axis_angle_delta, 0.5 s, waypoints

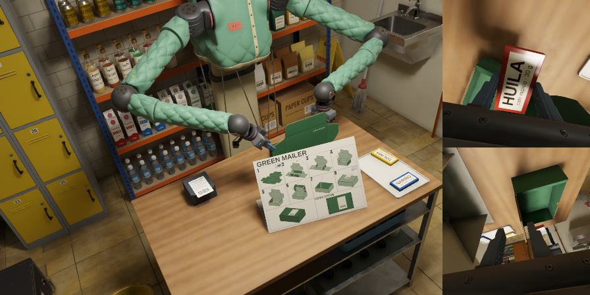R 708 -156 1015, -3 63 -78, -100 1 5, 37. L 624 161 917, 0 0 -100, 97 25 0, 55. Base. Camera 1893 -669 2058, -76 19 -62, 35 92 -15

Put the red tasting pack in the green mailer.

right position: -0.1 -0.1 0.0; rotation: 0.12 -0.99 -0.06 0.1
left position: 0.2 -11.5 -1.1; rotation: -0.01 0.03 -1.00 15.3; gripper: 5.2
